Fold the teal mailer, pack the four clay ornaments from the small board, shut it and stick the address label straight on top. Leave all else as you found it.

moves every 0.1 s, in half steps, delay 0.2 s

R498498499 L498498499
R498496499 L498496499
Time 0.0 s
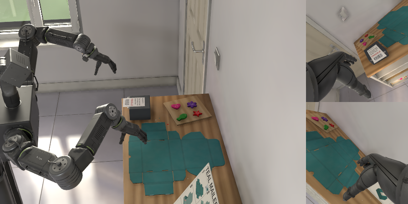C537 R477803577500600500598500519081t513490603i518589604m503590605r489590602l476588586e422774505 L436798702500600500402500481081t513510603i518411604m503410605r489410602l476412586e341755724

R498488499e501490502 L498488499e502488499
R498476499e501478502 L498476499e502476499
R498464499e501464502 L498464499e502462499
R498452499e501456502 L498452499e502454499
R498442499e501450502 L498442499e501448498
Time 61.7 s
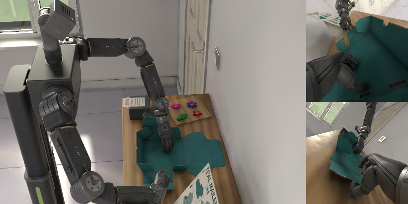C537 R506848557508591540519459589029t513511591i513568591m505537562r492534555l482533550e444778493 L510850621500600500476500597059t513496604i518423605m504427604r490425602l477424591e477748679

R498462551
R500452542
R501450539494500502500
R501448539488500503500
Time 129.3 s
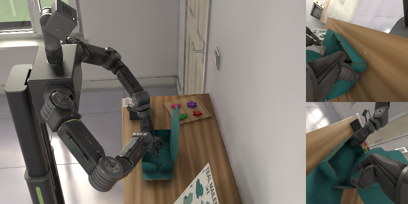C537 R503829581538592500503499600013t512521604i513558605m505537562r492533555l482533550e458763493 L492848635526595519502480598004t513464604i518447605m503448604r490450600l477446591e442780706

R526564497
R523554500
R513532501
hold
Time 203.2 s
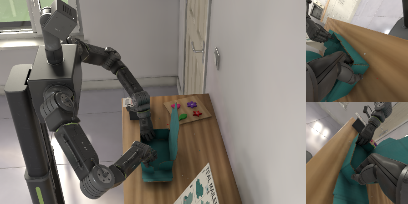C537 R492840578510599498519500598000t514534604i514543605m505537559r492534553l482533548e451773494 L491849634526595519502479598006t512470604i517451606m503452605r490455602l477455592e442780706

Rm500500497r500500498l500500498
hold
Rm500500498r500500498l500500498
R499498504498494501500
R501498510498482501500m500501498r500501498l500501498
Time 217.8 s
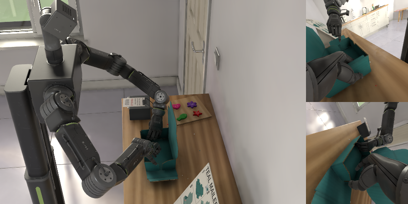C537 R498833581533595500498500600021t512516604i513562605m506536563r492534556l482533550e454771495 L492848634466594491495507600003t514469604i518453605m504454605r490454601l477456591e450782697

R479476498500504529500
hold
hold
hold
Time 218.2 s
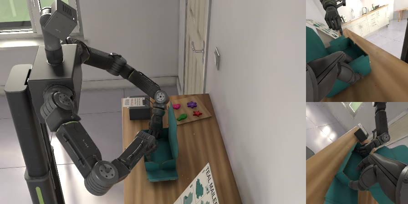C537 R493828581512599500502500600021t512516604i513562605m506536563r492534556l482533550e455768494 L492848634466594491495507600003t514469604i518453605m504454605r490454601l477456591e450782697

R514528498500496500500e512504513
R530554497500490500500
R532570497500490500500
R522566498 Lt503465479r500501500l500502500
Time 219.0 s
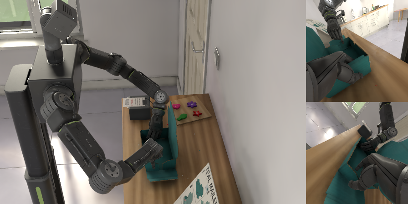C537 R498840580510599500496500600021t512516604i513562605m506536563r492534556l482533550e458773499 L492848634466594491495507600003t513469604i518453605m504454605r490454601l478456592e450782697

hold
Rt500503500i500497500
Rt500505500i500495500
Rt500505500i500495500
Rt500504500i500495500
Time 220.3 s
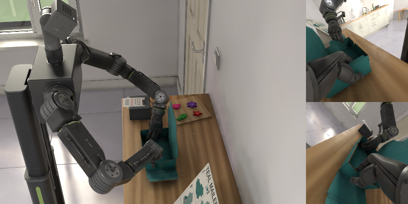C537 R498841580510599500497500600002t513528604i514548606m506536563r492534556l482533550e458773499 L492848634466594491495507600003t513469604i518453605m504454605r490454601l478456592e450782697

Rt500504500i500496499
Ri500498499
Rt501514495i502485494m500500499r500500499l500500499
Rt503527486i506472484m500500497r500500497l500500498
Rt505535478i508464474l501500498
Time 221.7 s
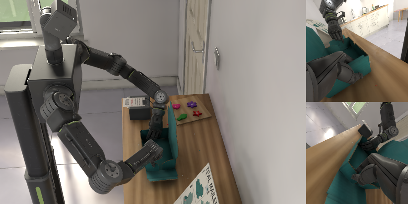C537 R498841580510599500497500600000t513534604i514543605m506536555r492534550l482533545e458773499 L492848634466594491495507600003t513469604i518453605m504453605r490454601l478456592e450782697

R506516507
R505522503
R502526501 Lt502465479i498522488r501501500
R498524499r499501499l500501499
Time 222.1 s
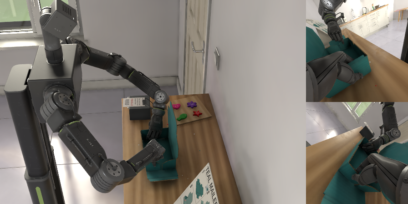C537 R499842582510599502490499599000t512534603i514542605m506537553r492535548l482534544e460774502 L492848634466594491495507600003t513469604i518453605m504453605r490454601l477456592e450782697

R497524497
hold
hold
hold
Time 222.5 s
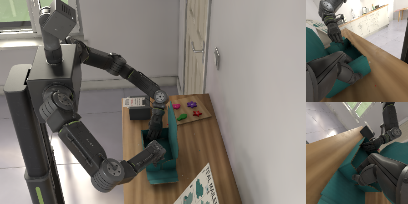C537 R500843582511599502490499599000t512533603i514542605m506537553r491536547l482535543e460774502 L492848634466594491495507600003t512469604i517453605m504453605r490454601l477456592e450782697

Rt504526487i506472483
Rt501510497i502489496
Rt500499500i500501500
R498516499i500501500
Rt500498500i499501500
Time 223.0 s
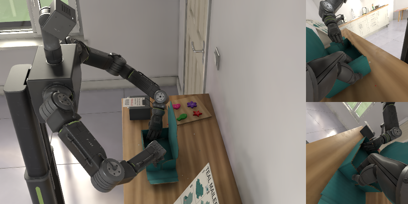C537 R500844582510599502490499599000t512533603i514543605m506537553r491536547l482535543e460775502 L492848634466594491495507600003t512469604i517453605m504453605r490454601l477456592e450782697

Rt500498500i499502500
Rt500495500i499509500m500500502r500500501l500499501
Rt501491500i498516499m500499505r500498503
Rt501493500i499513498m500500505r500499505l500498504
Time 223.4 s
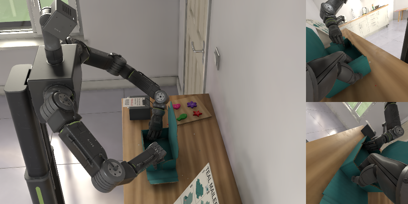C537 R500846582510599501490500599000t512530604i514544606m506537553r491536547l482535543e460775503 L492848634466594491495507600003t512469604i517453605m504453605r490454601l477456592e450782697

Rt501497500i500506499m500500504r500499503
Rt500501501i500499501m500500503r500500502
Ri500498501m500498506r500500502l501500504
Rm499499507
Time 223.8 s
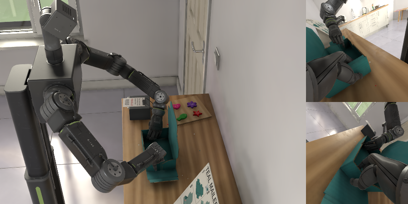C537 R500845582510599501490500599011t512523604i513557605m506537556r491534551l481533546e460775503 L492848634466594491495507600003t512469604i517453605m504453605r490454601l477456592e450782697

Rm499499507 Lm500504498l502503498
Rm499501507r500500502
Rm500502507
R496500499t501497500i500502500 Ll501503499
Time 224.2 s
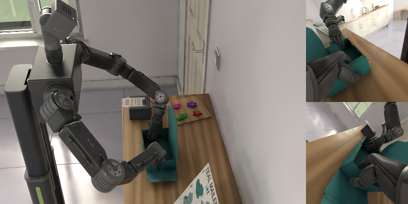C537 R500845582510599501490500599008t512524605i513555605m505535560r491534553l482533550e460775503 L492848634466594491495507600003t512469604i517453605m504453605r490454601l478456591e450782697

R492474500t501492500i500507500m500503507r500500501
R491446498499500498500t500492500m500503506
R499434498500498485500m500502503 Lr500500501
R508442498503498474500m500500499
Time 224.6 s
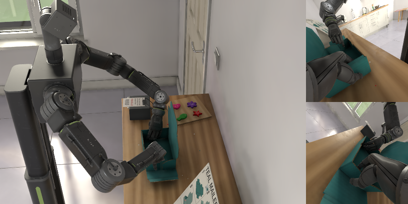C537 R499843582510599501490500599016t513520605i513559605m505537566r491534555l482533550e459773501 L492848634466594491495507600003t512469604i517453605m503453605r490454601l478456591e450782697

R516462499505498465500m500499497
R520476498504498463500 Li499523487m500504499r500503499l501503499
R522484498503498462500
R520488498504498463500m500500498
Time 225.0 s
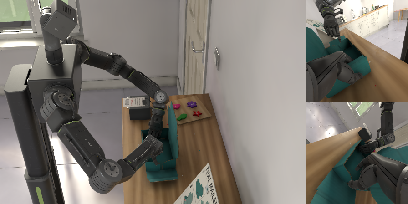C537 R502833582525597503489500599021t512516605i513562605m505537566r491534555l482533550e457770497 L492848634466594491495507600003t512469604i517453605m503453605r490453602l477456591e450782697

R515492500503498474500
hold
R500498500m500499499
hold
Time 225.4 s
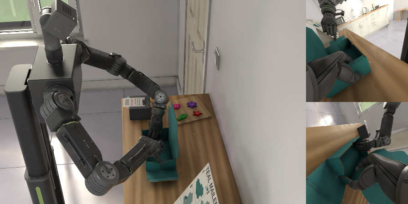C537 R506831581543590505488500599021t512516605i513562605m505537563r491534555l482533550e455771495 L492848634466594491495507600003t512469604i517453605m503453605r490454602l477456591e450782697

hold
R511526501
R521552502
R528564504
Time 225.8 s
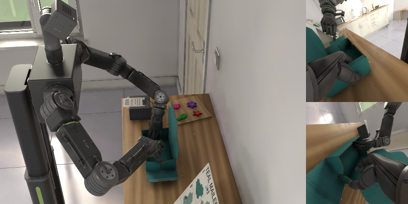C537 R506832581544590505488500599021t512516605i513562605m505536563r491534555l482533550e455771496 L492848634466594491495507600003t512469604i517453605m503453605r490454602l477456591e450782697

R526556505e518516528
R518536503
hold
hold
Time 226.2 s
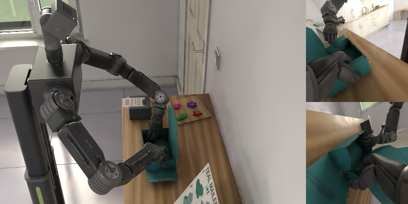C537 R511842582543590505488500599021t512516605i513562605m505536563r491534555l482533550e458774500 L492848634466594491495507600003t513469604i517453605m503453605r490454602l477456591e450782697

hold
Rt500504500i500497500
Rt500506500i500495500
Rt500506500i500495500
Rt500506500i500495500
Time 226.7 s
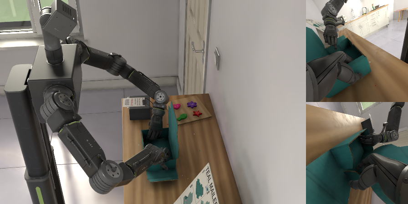C537 R511843582544590505488500599017t513519605i513560606m505536563r491534555l482533550e458775501 L492848634466594491495507600003t512469604i517453605m503453605r490454602l477456591e450782697

Rt500505500i500495500 Li498522488r500503499l500503499
Rt500505500i500494500
Rt500505500i500494500
Rt500505500i500494500
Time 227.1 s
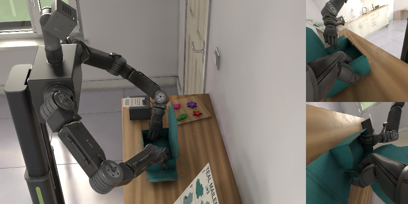C537 R511843582544590505488500599007t513525605i513554606m505536563r491534555l482533550e458775501 L492848634466594491495507600003t513469604i518453605m503453605r490454602l477456591e450782697

Rt500506500i501494500
Rt500506500i501494500
Rt500506500i501494500
Ri500495499
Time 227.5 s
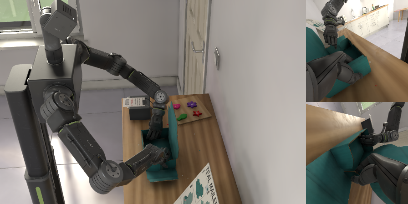C537 R511843582544590505488500599000t513531605i514547606m505536563r491534555l482533550e458775501 L492848634466594491495507600003t513469604i518453605m503453605r490454602l477456591e450782697

Rt501515494i502484493m500500499r500500499l500500499
R498500501t504528485i506473484m500500497r500500497l500500498
Rt506538474i507467475
Ri506469476m500500497l501500498
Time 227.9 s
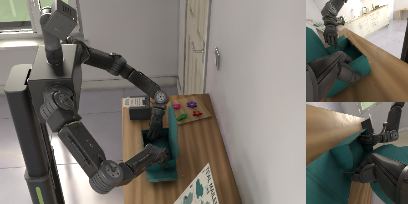C537 R511843582544590505488500599000t512532605i516542605m505536562r491534554l482533549e458775501 L492848634466594491495507600003t513469604i518453605m503453605r490454602l477456591e450782697

Rt507539475i507466476m500500497r500500498l501500498
Rr500500498
Ri508466476m500500497r500500498l500500498
Rt508537476i509464474r500500498l500500498
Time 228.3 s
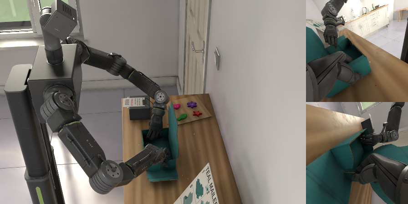C537 R511843582544590505488500599000t511535604i514544605m505536558r492534551l483533547e458775501 L492848634466594491495507600003t513469604i518453605m503453605r490454602l477456591e450782697

hold
R495502504501500498500m500500498r500501498l500501498
R492506509501500496500
R492512509
R493518506499500496500i509464474m500501498r500501499l500501499
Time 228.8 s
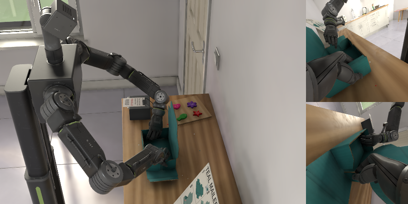C537 R511843583544589506488499599000t511535604i514544606m505537555r492535549l482534544e458775501 L492848634466594491495507600003t513469604i518453605m503453605r490454602l477456591e450782697

R496522501
R500522500
R500522500
Rt507536477r500501499
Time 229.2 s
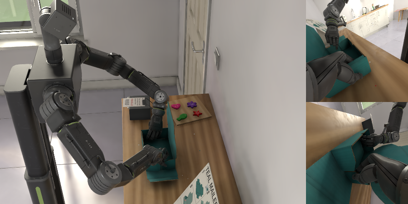C537 R510844583547588506488499599000t511535604i514544606m505537553r492535548l482535543e457776501 L492848634466594491495507600003t513469604i518453605m503453605r490454602l477456591e450782697

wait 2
R502518499 Lt503465480m500503499r500504498l501503499
hold
L501504502496492509500
L501508502495486518500
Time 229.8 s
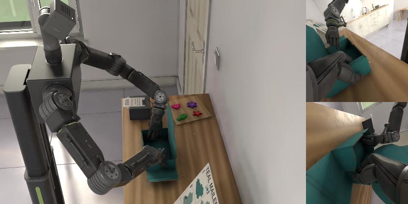C537 R510845583547588506488499599000t510536604i514544606m505538553r492536547l482535543e457777501 L492848634466594491495507600004t513469604i518453605m503453605r490455602l477456591e450782697

L501514502495486524500
L499518502496492524500
L499520502497496520500t506463478i498519491m501509495r501504498l500502500
hold
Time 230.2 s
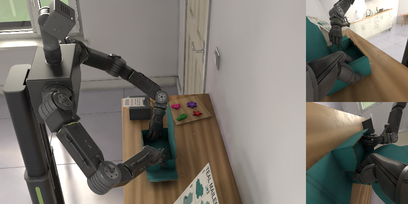C537 R510845583547588506488499599000t510536604i514544606m505538553r492536547l482535543e457777502 L492848634459590487489509599004t512471605i518455605m503454605r489455602l477456592e451783695

hold
hold
L499526502496496522500
L499532502496496528500
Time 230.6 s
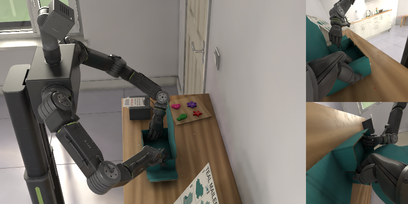C537 R510845583547588506488499599000t509536604i514544606m505538553r492536547l482535543e457777502 L492848634459590488490509599003t512471605i517455605m503455605r490455601l477456592e451783694

L498540501495496535500e525514449
L496544501496496537500e526514447
R509504502501500502500 L509504502501500502500e500500500
L509504504500500500500e494504502
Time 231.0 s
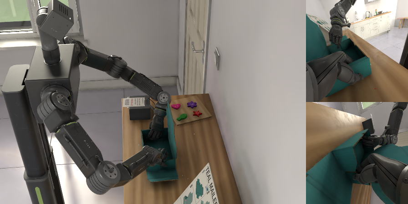C537 R510845583547588506488499599000t509536604i514544606m505538553r492536547l482535543e458777502 L492848634455589488491509599004t512472605i517456605m503456604r490457601l476457592e454782692

Le498508492
L505504503i499519490l501500499
R496506501
hold
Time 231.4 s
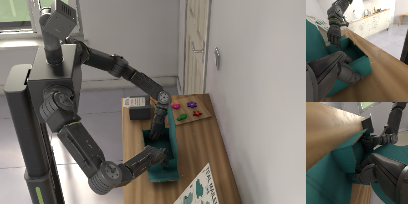C537 R512845583547588507488499599000t510536604i514544606m505538553r492536547l482535543e457776501 L494848634458590490492508599003t513471604i517455605m503455604r490456601l477456592e453782693

hold
R496516501
R498524501
R498524501
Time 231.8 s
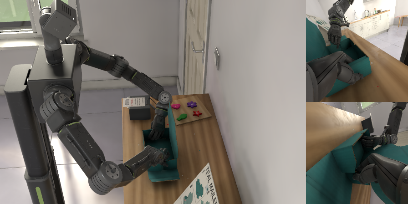C537 R512845583547588507488498599000t510536604i514544606m505538553r492536547l482535543e457776502 L494848634458590490492508599003t513471604i518455605m503455604r490456601l476456591e453782693

hold
hold
hold
L495512497498496515500t505465481i498517491m501506496r500502499l499500500
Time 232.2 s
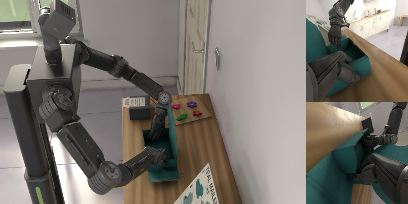C537 R512845583547588507489498599000t508536603i514545606m505538553r492536547l482535543e457777502 L493848634458590490492508599003t513471604i518455605m503455604r490456601l476456591e453782693

L494520495497496526500t504472487i499513493m500504497e517508466
L493532496497496532500t503476490i499511495m500503498r500501500e529508450
L493540496498498536500t502479492i498507497m500501500r500499500l502500500e532508439
L491542498499498534500t502480493i497505498e527514440
R506504500501500502500 L509504502500500500500t503480493m500499500
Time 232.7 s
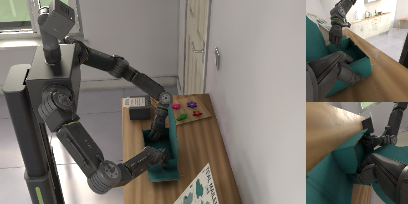C537 R511845583548588507489498599000t508536603i514545606m505538553r492536547l482535543e458777502 L493848633454588489491508599005t512473605i520456604m503456603r490456601l475456591e455782691

hold
R509504504 L506502500495500506500r500499501
hold
hold
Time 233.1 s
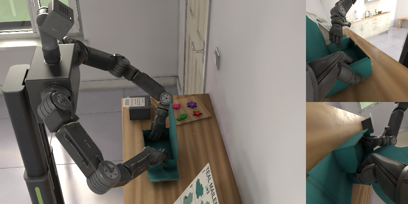C537 R511845583548588507489498599000t509536603i514544606m505538553r492536547l482535543e457777502 L494848633455588490491507599006t513474605i518457604m504456603r490455601l477456591e456780692

Lt500484495
Lt500485495i499505498r500501500
Lt500486496
R498508501 L498506499498498509500t501481494i499507497m500501500
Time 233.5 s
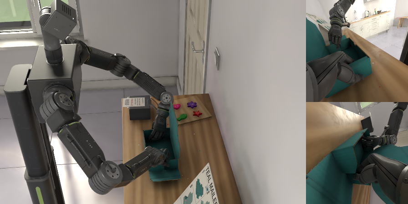C537 R513845583547588507489498599000t508536603i514544606m505538553r492536547l482535543e458777502 L495848634456589490492507599006t513473605i518455605m503455604r490454602l477456591e456780692

R498516501 L497510497498498513500t503470486i499513493m500504498r500503499
R500522500 L494516495498500515500t505461478i499518491m500507497r500504498
R500522500 Lt506460477i500518491
Lm501506497l501501500
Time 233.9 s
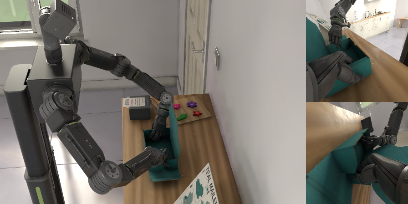C537 R513845583548587508489497599000t508536603i514544606m505538553r492536547l482535543e458777502 L494848633454588490492507599005t512473605i515456604m503456603r490456601l477456591e456780691

hold
Lt506460477
L495516497
L495518497498498515500
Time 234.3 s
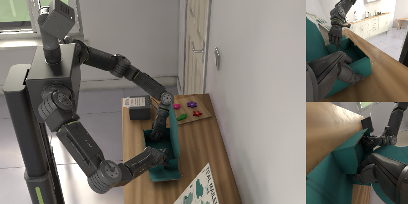C537 R512845584548587508489497599000t508536603i514545606m505538553r492536547l482535543e458777502 L494848633454588490492507599004t513472605i517456604m504456603r490457601l477457591e456780690

L493522496499498517500
L493528496497500520500
L493528496497500520500
hold
hold
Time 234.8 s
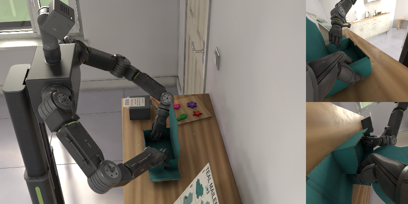C537 R512845584548587508489497599000t507536603i514545606m505538553r492536547l482535543e458777503 L494848633454588490492507599004t513473605i517457604m504457603r490457601l477457591e457781689

L491528496
L492532494497498526500t504466483i500514493m500504498r500501500e514512456
L491538492498498530500t503473488i500510495m500502499r500500501e520512446
Lt502477491i501507497m499500500
R508504500501500502500 L508504500500500500500t502478492i501506497l500499500
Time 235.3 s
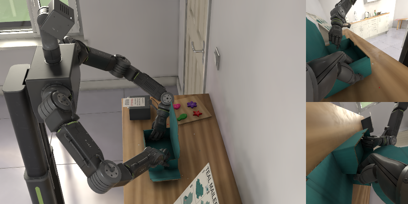C537 R512845584548587508489497599000t507536603i514545606m505538553r492536547l482535543e458777503 L494848633453588489492508599004t513473605i516457604m504457603r490457601l477457591e458780689

R508504500 Lr500501500
Li499506498
L503502503497500505500
hold
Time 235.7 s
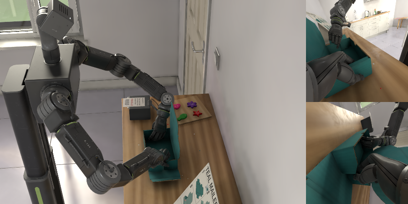C537 R513845583548587508489497599000t509536603i514544606m505538553r492536547l482535543e458777502 L495848633454588490492507599005t514474605i517456604m503456603r490457602l477457591e458779689

Lt500482494i500505498m501500500
Lt500485496i500505498r500502499
Lt499487496i500504498
R496508501 Lt499488496l500499500
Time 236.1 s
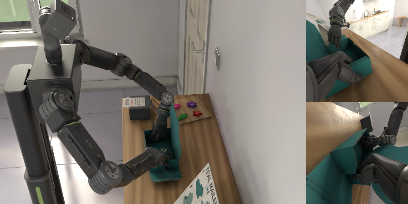C537 R514845583548587508490496599000t508536603i514544606m505538553r492536547l482535543e458777502 L496848633455589491493507600005t514473605i517455605m503455604r489457602l477456591e457779691

R498516501 L496512499497498511500t500488496m499500500
R498522501 L493518498498500515500t500488497i500503499r501501500
L491524498499500517500t500488497m500499501
R501520502 L491528498499500517500t500489497
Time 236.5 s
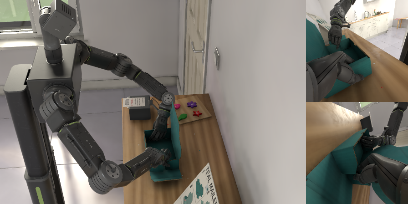C537 R514845583548587508489496599000t508536603i514544606m505538553r492536547l482535543e458777502 L496848633454588490493508599006t513474605i518455605m503455604r489457602l477456591e458779689

R501520502 L491530498499500517500
Li500502500
hold
hold
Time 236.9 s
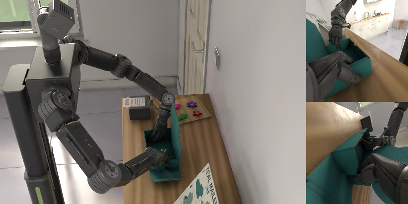C537 R513845584549587509490496599000t507536603i514545606m505538553r492536547l482535543e458777503 L495848633453588490493508599007t513474605i518456605m504454605r490457602l476456591e458779688

R502516501498498501500 L494526500t501485495i499503498m500501499
R504514501 L496526501498500521500t502474490i499509495m500504498r500502499
Lt504462480i499516491m500507496r500504498
R504514501499500502500 Lt505459476i499518490m500507496r500505498l501501500
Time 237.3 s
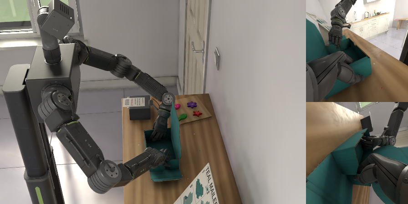C537 R513845584550586509489496599000t507536603i514545606m505538553r492536547l482535543e458777503 L496848633454588490493508599006t513474605i518456605m504455604r490457602l476456591e458780688

hold
hold
Lr501505498
Rt508530483i507467479
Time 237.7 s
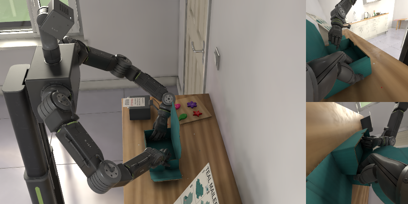C537 R513845584550586509490496599000t508536603i514545606m505538553r492536547l482535543e458777503 L496848633454588490494508599003t514472605i517456604m503457603r489458602l477457591e459780688

Rt513532483i504481491m500499504r500500501
Rt524536480i500508501m499500525r500495511l501498502
Rt532540475i502540499m498529550r498508541l500499523
Rt533539470i506562483m498576540r494548552l493522543
Rt520529468i508556475m499593512r493587525l483559533
Rt508517478i508535477m500572484l481569507
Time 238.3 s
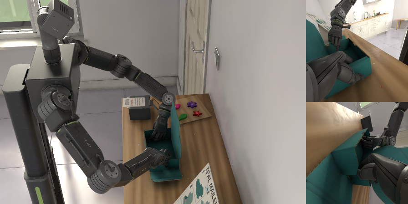C537 R513845584550586509489496599000t534565590i513574607m504541588r492533573l483531555e458777503 L496848633454588490494508599003t514472605i517456604m503457603r489458602l477457591e459780688

Rt502511485i504510491m501521489r497542484l487546491
Rt499502497i500496504m500497502r500511492l496518489
Rt500489507i493468521m499462517r501487508l501498501
Rt494476512i492440522m500427500r504442511l507467512
